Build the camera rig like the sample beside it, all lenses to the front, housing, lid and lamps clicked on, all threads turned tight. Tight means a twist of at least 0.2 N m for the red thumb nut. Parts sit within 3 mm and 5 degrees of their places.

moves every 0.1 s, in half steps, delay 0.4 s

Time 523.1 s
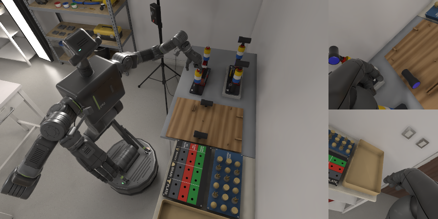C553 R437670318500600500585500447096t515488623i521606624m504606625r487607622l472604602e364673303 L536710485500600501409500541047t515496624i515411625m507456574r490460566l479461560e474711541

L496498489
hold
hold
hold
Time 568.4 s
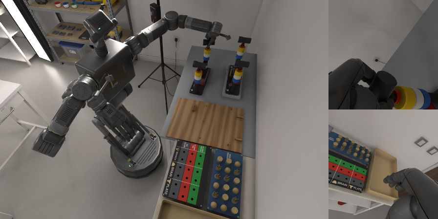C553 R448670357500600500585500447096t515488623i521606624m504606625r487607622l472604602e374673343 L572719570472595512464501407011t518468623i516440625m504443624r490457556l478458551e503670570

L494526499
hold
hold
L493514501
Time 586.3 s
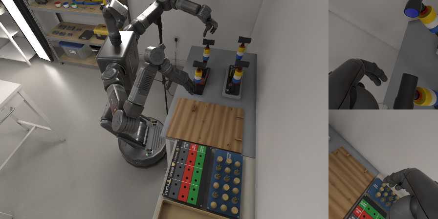C553 R511670413500600500599500490096t515488623i521606624m504606625r487607622l472604602e450673367 L569697571485597519421499439056t515489624i524418625m506418625r490460566l479461559e494649598

L512498435501508498500 B502511523
L510498438500508500500 B502510522
L510498440500508500500 B502510521
L510500445500508500500 B502510520
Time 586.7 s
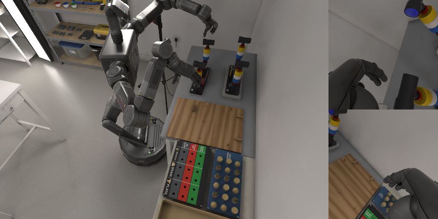C553 R519670423500600500600500496096t515488623i521606624m504606625r487607622l472604602e461673373 L569697571485597519420499440056t515489624i524418625m506418625r490460566l479461559e495648598

L510498445498508499500 B502509520
L509498451498508499500 B502508518
L509498451500508500500e512496466 B501508518
L508498453500506500500e514494462 B501508517
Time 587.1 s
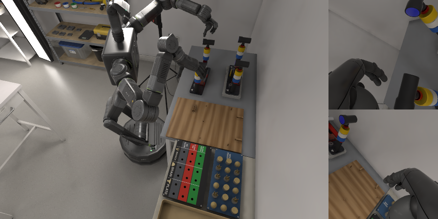C553 R525670434500600500600500503096t515488623i521606624m504606625r487607622l472604602e470673380 L569697572485597520421500439056t515489624i524418625m506418625r490460566l479461559e494648598

L507496459500506500500 B501507516
L506498461500506500500 B502507514
L506500465500506500500 B502507513
L507498468 B501506512
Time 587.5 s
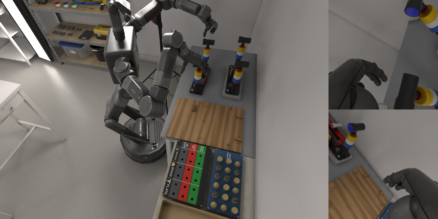C553 R529670443500600500600500508096t515488623i521606624m504606625r487607622l472604602e478673387 L569697572485597519420500439056t515489624i524418625m506418625r490460566l479461559e494648598

L505498471498504499500 B501505511
L502496474498504499500 B501504509
L500496478501504498500 B501504508
L503498481 B500503507
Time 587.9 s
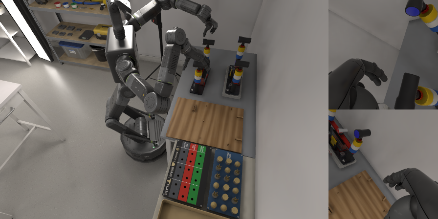C553 R532670450500600500599500512096t515488623i521606624m504606625r487607622l472604602e484673392 L569697572485597519421500439056t515489624i524418625m506418625r490460566l479461559e493648597

L502500487500502500500 B500503506
L500500491 B501502505
L499498493
B500501502
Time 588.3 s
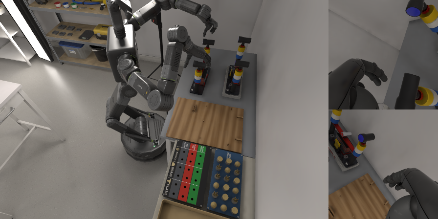C553 R534670454500600500599500515096t515488623i521606624m504606625r487607622l472604602e487673395 L568697572485597519421500439056t515489624i524418625m506418625r490460566l479461559e493648597

L498498499500502500500
hold
hold
hold
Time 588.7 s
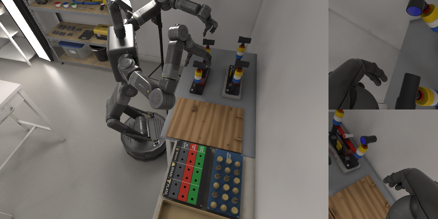C553 R535670457500600500599500516096t515488623i521606624m504606625r487607622l472604602e489673397 L569697572485597519421500439056t515489624i524418625m506418625r490460566l479461559e493648597

hold
R503504521498502499500t500501501i500499501m500498500r500498500l500499501e506492505 L497498501500512500500
R507512544t500505501i500495501m500495500r500495500l500497502e513482513 L495498502500526500500
R512516562499504497500i500494501m500495500r500495500e521476521 L494498504500540500500
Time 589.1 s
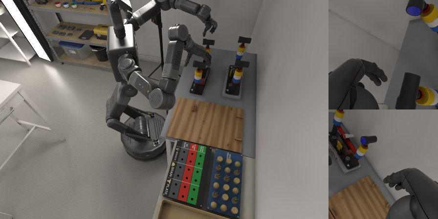C553 R535670457500600500599500516096t515488623i521606624m504606625r487607622l472604602e489673398 L568697573485597519421500439056t515489624i524418625m506418625r490460566l479461559e492648597

R514518567497504496500t500508501i500493501m500495500r500495500l500497501e529482528 L494500504500550500500
R515520570498504495500t500507500i500495500m500495500r500495500l500497502e532482534 L495498502500556500500
R515522570497504496500t500506500i500495500m500495500r500495500l500499501e531478536 L493498501500558500500
R516520568497506496500t500505500i500496500m500495500r500495500l500501500e535478542 L493496501501560498500
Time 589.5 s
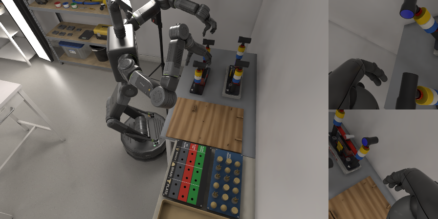C553 R536672462500600499599500515096t515491624i521602625m504603625r488603622l472602603e491671399 L568697572487597521414500449056t515489624i524418625m506418625r490460566l479461559e491648600

R514520567497506496500t500506500i500495500m500495500r500495500l500498501 L490500502500560500500
R514518571499504497500t500506500i500496500m500495500r500495500l500496502 L491498505498560499500
R515520574499504497500t500506500i500496500m500495500r500495500e533484550 L493500505498560499500
R494494495500500500500t500505500i500496500m500495500r500495500l501497501e495502493 L497498501500502500500
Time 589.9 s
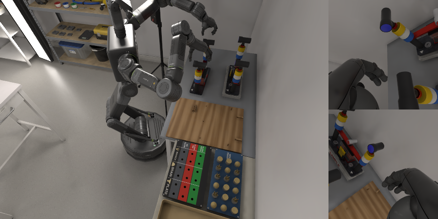C553 R540677476503600497599498512081t515499624i521594626m504597625r488597622l472600605e497666406 L568698572496597525401499488056t515489624i524418625m506418625r490460566l479461559e487649610

R488486461t500505500i500496500m500495500r500495500l501496502
Rt500505500i500496500m500495500r500495500l500497501 L496496494
Rt500504500i500496500m500495500r500495500l500495502
Rt500504500i500496500m500495500r500495500l500491501
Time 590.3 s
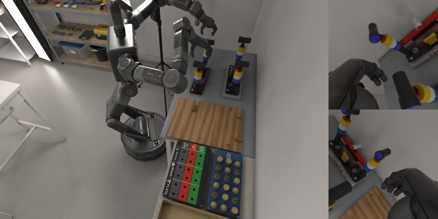C553 R543681490504600496600496509068t515507624i521589626m504590625r488590622l472596607e505663416 L567698573502597525401499511056t515489624i524418625m506418625r490460566l479461559e483651617

Rt500504500i500495500m500495500r500495500l500492501
Rt500504500i500495500m500495500r500495500l500495500
Rt500503500i500495500m500495500r500495500l500495500
Rt500503500i500495500m500495500r500495500l500495500
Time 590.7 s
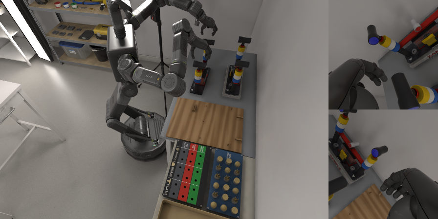C553 R542679483504600496599497510057t515512624i521584626m504584625r488584622l472591609e503665413 L568698572502597526401499512056t515489624i524418625m506418625r490460566l479461559e483651617

Rt500503500i500495500m500495500r500495500l500495500
Rt500504500i500495500m500495500r500495500l500495500
Rt500504500i500495500m500495500r500495500l500495500
Rt500504500i500494500m500495500r500495500l500495500
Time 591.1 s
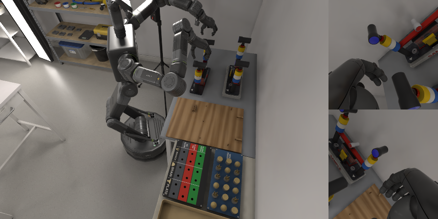C553 R542679484504600496599497510046t515516624i521578626m504578625r488578622l473581609e503664413 L568698572502597526401499512056t515489624i524418625m506418625r490460566l479461559e483651617

Rt500504500i500494500m500495500r500495500l500495500
Rt500504500i500494500m500495500r500495500l500495500
Rt500504500i500494500m500495500r500495500l500495500
Rt500504500i500494500m500495500r500495500l500495500
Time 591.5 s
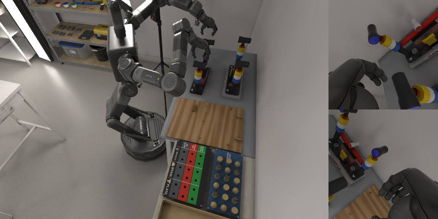C553 R542679484504600496599497510036t515521624i521571626m504571625r488571622l472575609e503665413 L568698572502597526401499512056t515489624i524418625m506418625r490460566l479461559e483651617

Rt500504500i500494500m500495500r500495500l500495500
Rt500504500i500494500m500495500r500495500l500495500
Rt500505500i500494500m500495500r500495500l500495500
Rt500505500i500494500m500495500r500495500l500495500
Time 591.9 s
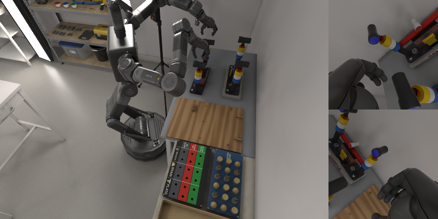C553 R542679484504600496599497510024t515525624i521564626m504565625r488565622l472568609e503665413 L568698572502597526401499512056t515489624i524418625m506418625r490460566l479461559e483651617

Rt499505500i500494500m500495500r500495500l500495500
Rt499505500i500495500m500495500r500495500l500495500
Rt500505500m500495500r500495500l500495500
Rt500505500m500496500l500495500 B500495500
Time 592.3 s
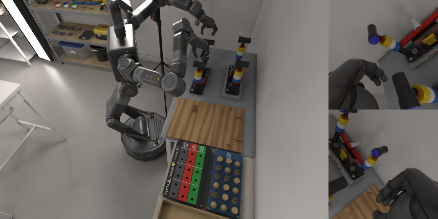C553 R542679484504600496599497510012t516530624i521556626m504559625r488558622l472562609e503665413 L568698572502597526401499512056t515489624i524418625m506418625r490460566l479461559e483651617

Rt500505500 B498484502
Rt500505500 B497470503
Rt500503499i500500499m500499499 B496463504
Rt502514495i500493497m500496498 B496465503
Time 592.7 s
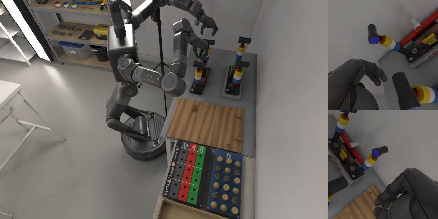C553 R542679484504600496599497510000t515536624i521550626m504552626r488552622l472556609e503665413 L568698572502597526401499512056t515489624i524418625m506418625r490460566l479461559e483651617

Rt501505498i500498499m500499499 B497476502
hold
Rt501504499
hold
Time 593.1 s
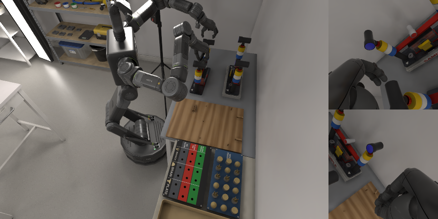C553 R543679473504600496599497510000t515539625i521549625m504550625r488551622l472553609e504665403 L568698561502597525401499511056t515489624i524418625m506418625r490460566l479461559e483651607

hold
Ri500501500
hold
hold
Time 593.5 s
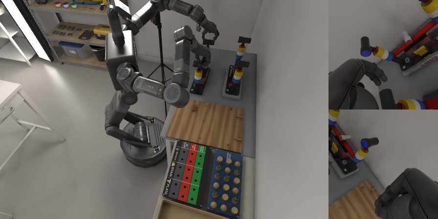C553 R544679469504600496599497511000t514539625i521548625m504550624r488551622l472553609e506664398 L568698558502597526401499510056t515489624i524418625m506418625r490460566l479461559e483652601

Rt501504498
hold
Ri501501500
hold
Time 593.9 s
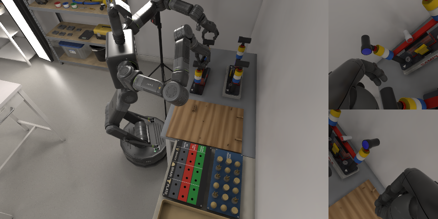C553 R544679469504600496599497511000t514539625i521548625m504550624r488551622l472553609e505665397 L568698557502597526401499511056t515489624i524418625m506418625r490460566l479461559e483651601

hold
L497496496
hold
hold
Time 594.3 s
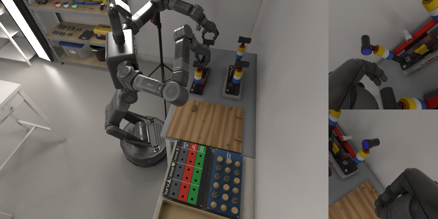C553 R544679469504600496599497511000t514539624i521548625m504550624r488551622l472553609e505665397 L568698558502597526401499510056t515489624i524418625m506418625r490460566l479461559e483651601

R497498501
hold
Rt500504499
R497498505 L499498502500502500500
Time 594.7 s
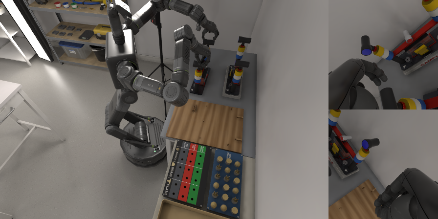C553 R544679469504600496599497511000t514539624i522548625m504550624r488551622l472553609e505665397 L568698557502597526401499510056t515489624i524418625m506418625r490460566l479461559e483651601

R501502525e508486515 L510500507500510500500
R505508545499504497500i500502500e517478533 L524502514500520500500
R508512564497504496500e526478546 L538502523500532500500
R508514573497504496500e531480560 L544504528498538499500
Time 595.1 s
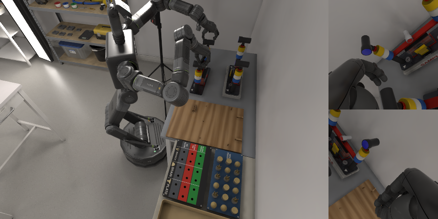C553 R544679469504600496599497511000t514539624i522548625m504550624r488551622l472553609e505665397 L568698557502597526401499511056t515489624i524418625m506418625r490460566l479461559e483651601

R509514576497504496500e525470562 L546504529499538497500
R508516573497506496500e523470563 L546504529501540498500
R507514571497506496500 L548502526501540498500
R507514571497504496500 L546502525501542498500
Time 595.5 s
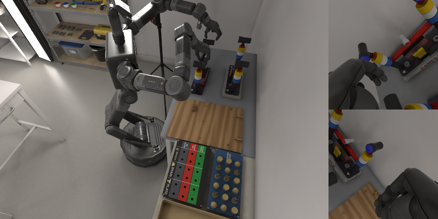C553 R545681478505600495599495509000t514539624i521548625m504550624r488551622l472553609e508661403 L574698560506597525404499528056t515489624i524418625m506418625r490460566l479461559e484654602

R510516570497504496500 L536502522501544498500
R510518570497504496500 L521502521501546498500
R508520569499506497500 L496500516500544500500
R507524568498506495500 L475496510501542498500
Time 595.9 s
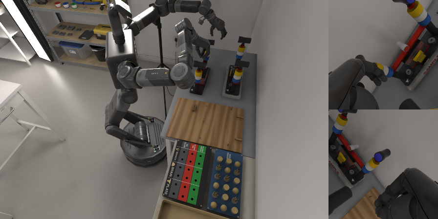C553 R548685494507599493600493505000t514539624i521548625m504550624r488551622l472553609e513656417 L585699566513597522415500553056t515489624i524418625m506418625r490460566l479461559e487661601

R505532563498506495500 L465494507501542498500
R505538558497504496500t501503499 L462494504501540498500
R507544555497506496500 L462496504500538500500
R507550548496506496500 L465498503500538500500e496504507
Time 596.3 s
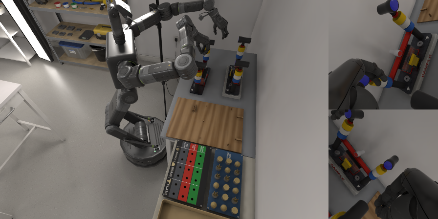C553 R551689509508599490600492501000t514539624i521548625m504550624r488551622l472553609e518655432 L589700570519597516436500577056t515489624i524418625m506418625r490460566l479461559e491667597

R506556543496506494500 L465496503500540500500e498500504
R503558535498506495500 L465494503500540500500
R502558528497506496500 L463494502500538500500
R501558521497506496500 L463498502500538500500
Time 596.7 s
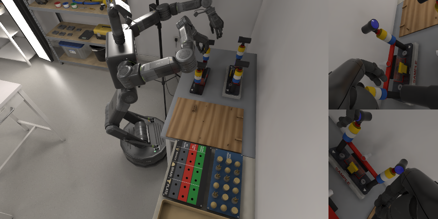C553 R552698521511599487599489497000t514539624i521548625m504550624r488551622l472553609e520657447 L581699571525596510461500592056t515489624i524418625m506418625r490460566l479461559e489670601

R500554518497506496500 L465496503500538500500
R500556513497504496500 L465496503500538500500
R502556510497504496500 L466502501502536501500
R502556505 L470510501500532500500
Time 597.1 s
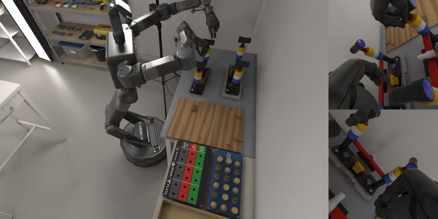C553 R553711529513598484599486493000t514539624i521548625m504550624r488551622l472553609e520663457 L575699572527596503489500599056t515489624i524418625m506418625r490460566l479461559e488670602

R499558502498502499500 L480526499500520500500
R501558494 L489534499502508501500
R502556487 L496522498502502501500
R500554482
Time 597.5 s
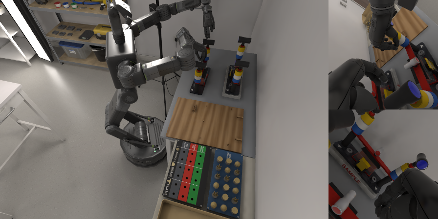C553 R554723532515597481598483490000t514539624i521548625m504550624r488551622l472553609e521669463 L568699573527596495516500599056t515489624i524418625m506418625r490460566l479461559e489671602

R498550481
R500540482e503528495
R499522488e502520496
R498506495e501512498 L496498498
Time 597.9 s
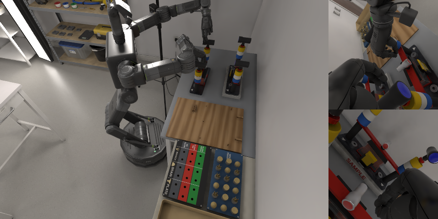C553 R555735531515597480598483490000t514539624i521548625m504550624r488551622l472553609e521675465 L566705573527596494522500597056t515489624i524418625m506418625r490460566l479461559e489675603

Re500504500 L496500498
hold
hold
hold
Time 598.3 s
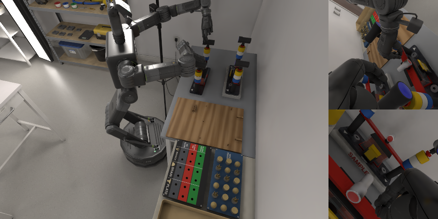C553 R555743528515597480598483490000t514539624i521548625m504550624r488551622l472553609e522680463 L566705573527596494522500597056t515489624i524418625m506418625r490460566l479461559e489674603

R500500496
R499500493 L496498494
R499500493
hold
hold
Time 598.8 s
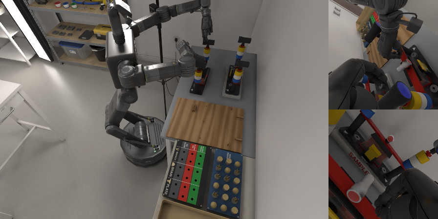C553 R555743528515597481598483490000t514539624i521548625m504550624r488551622l472553609e522681463 L566705573527596494522500597056t515489624i524418625m506418625r490460566l479461559e489675603

R499508497 L499510497
R499520497 L504520497
R499526497 L506526496
R499522497e499510502 L507524495e506506492
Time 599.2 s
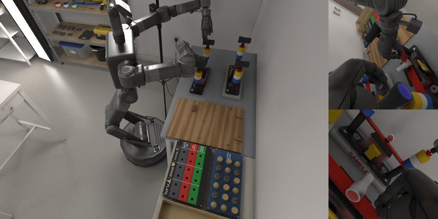C553 R555743528515597481598483490000t514539624i521548625m504550624r488551622l472553609e522681462 L566705573526596494522500597056t515489624i524418625m506418625r490460566l479461559e488675603

R497516496e499514506 L505526494
R496512498 L505524494
R496514498 L504526496
R499518497t503519492i499493496m500495498 L506526496
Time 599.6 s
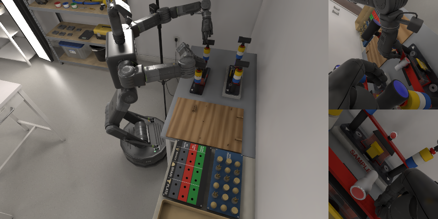C553 R555747528515597480598483490000t514539624i521548625m504550624r488551622l472553609e522683463 L567709573526596494522500597056t515489624i524418625m506418625r490460566l479461559e489677603

R500524496t506535480i498483490m501490495 L509526495
R503526495t509542471i498478486m501487493 L509522495
R499526493 L506514496
Rt510537474
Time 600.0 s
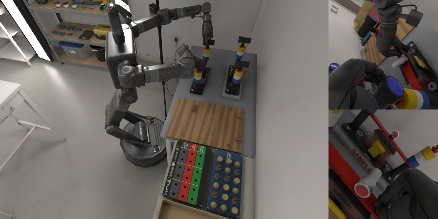C553 R555749528515597481598483490000t512541623i521549625m504550625r488551622l472553609e522684463 L569715572527596494522500597056t515489624i524418625m506418625r490460566l479461559e490679602

Ri499482489m501484491 Lr500500501
hold
Rt510535475 Lt500497500i500503500m500503500
L499502497t500495500i500505500m500505500
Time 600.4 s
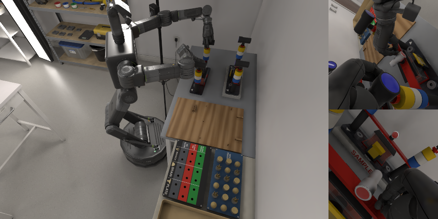C553 R556749528516597482598482489000t511548620i520544622m504552626r488551622l472553609e522685463 L570719572527596494522500597056t515489624i524418625m506418625r490460565l479461559e491681600

Rt509533478i499483491m502485492 L500502496i500505500
Rt508526484i500487494m502488494 Lt500496500i500505500m500505500
Rt506519489i500491496m501490495 L501502494t500496500i500505500m500505500
Rt504512493i502495498m499492496 Lt500496500i500505500m500505500
